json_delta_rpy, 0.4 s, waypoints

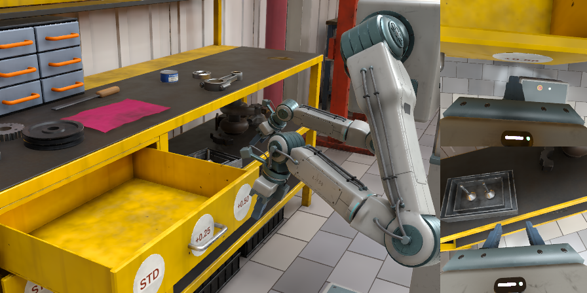R 645 -357 142, 64 -12 -76, -19 -98 0, 50. L 299 302 212, 34 1 -94, 2 -100 0, 0. Camera -220 1315 816, 50 -80 -35, -85 -53 0

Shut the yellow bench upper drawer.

{"right": {"position": {"x": -0.6, "y": 0.6, "z": 5.8}}, "left": {"position": {"x": -7.0, "y": 57.1, "z": 12.9}, "rotation": {"roll": 0.0, "pitch": 4.1, "yaw": 0.1}}}
